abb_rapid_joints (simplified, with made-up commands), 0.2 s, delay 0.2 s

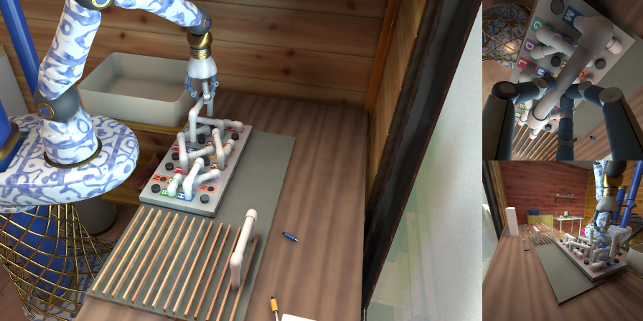R joints 15 24 52 112 -24 55 64, 423 186 196, 0 -1 -100, 96 -27 0, 12, tips 0 -18 145, 4 10 142, -6 10 142. Torso joints 548. Base. Camera 540 -947 920, 0 76 -65, 100 0 1
MoveAbsJ [15.4,24.5,52.0,111.7,-23.8,55.2,64.0], v10, fine, tool0;
g_MoveTo 11.5;
Set_thumb [0.0,-18.4,145.3];
Set_index [4.3,10.3,141.7];
Set_middle [-6.2,10.0,141.8];
Set_torso [548.1];
Set_base [0.0,0.0,0.0];

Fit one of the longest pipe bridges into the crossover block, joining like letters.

MoveAbsJ [12.6,27.5,49.0,114.0,-27.0,50.2,66.7], v60, fine, tool0;
g_MoveTo 20.9;
Set_thumb [0.0,12.2,125.9];
Set_index [-18.3,-10.3,118.0];
Set_middle [18.4,-10.8,117.4];
Set_base [-0.1,-0.1,0.0];
